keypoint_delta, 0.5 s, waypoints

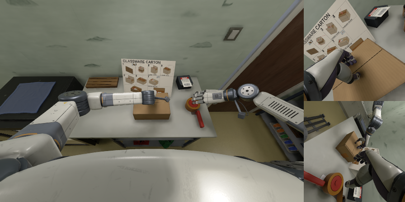R 309 536 336, -9 91 40, -100 -9 -3, 83, tips 15 -2 124, 21 95 125, 4 96 125, -12 94 122, -28 95 107. L 10 626 402, 1 100 1, -13 1 -99, 34, tips 15 -24 124, 21 -72 125, 4 -74 125, -12 -76 122, -28 -78 109. Base. Head 0 57. Camera 746, 0 84 54, 100 0 0

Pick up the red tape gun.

R540551460501479525534497526t500509500i500490500m500490500r500491500l500491502 L500505498497500494499501505t500504501i500498500m500499500l500500500 B500500500 E500500
